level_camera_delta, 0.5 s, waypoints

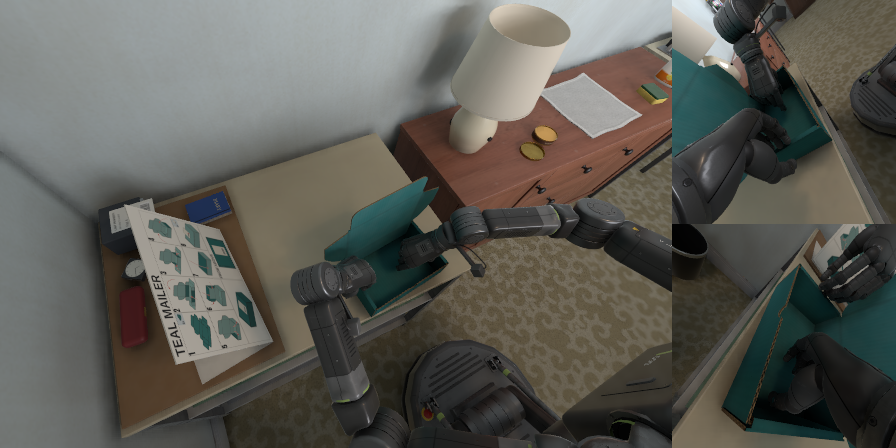R 244 808 337, 4 98 21, -93 11 -35, 35, tips 15 13 124, 14 82 125, 6 44 74, -10 40 66, -22 39 59. L 79 740 236, 1 100 3, -83 3 -56, 24, tips 15 -26 125, 21 -65 124, 5 -66 125, -13 -68 121, -28 -70 109. Base. Camera 1629, 3 87 50, 100 -4 0

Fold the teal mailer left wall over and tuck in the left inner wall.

R500504501500500496502t500499500i503502501m500500500r500500500l501500500 L528481483517485495530t500513500i500483501m500484501r500487500l500488500 B500500500
